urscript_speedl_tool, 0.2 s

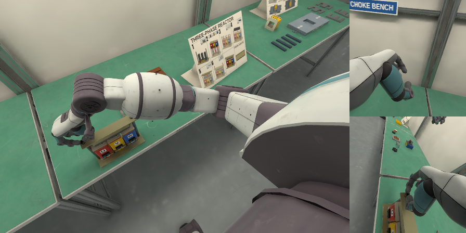R -336 564 267, 0 100 0, -100 0 -9, 0, tips 19 44 135, 32 69 136, 9 56 87. L -790 356 211, 12 67 73, 84 32 -44, 18, tips 24 -31 134, 25 -86 135, 8 -54 93. Base. Camera 1500, 0 83 55, 100 0 0

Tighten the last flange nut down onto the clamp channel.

speedl(in_tool([0.000, 0.000, 0.000, 0.00, 0.00, 0.00]), a=5) # right
rq_move(255) # right
set_thumb([0.019, -0.002, -0.005]) # right
set_index([-0.010, 0.002, 0.004]) # right
set_middle([0.000, 0.000, 0.000]) # right
speedl(in_tool([0.000, 0.000, 0.000, 0.00, 0.00, 0.00]), a=5) # left
rq_move(215) # left
set_thumb([0.000, 0.000, 0.000]) # left
set_index([0.000, 0.000, 0.000]) # left
set_middle([0.000, 0.000, 0.000]) # left
set_base([0.000, 0.000, 0.00])
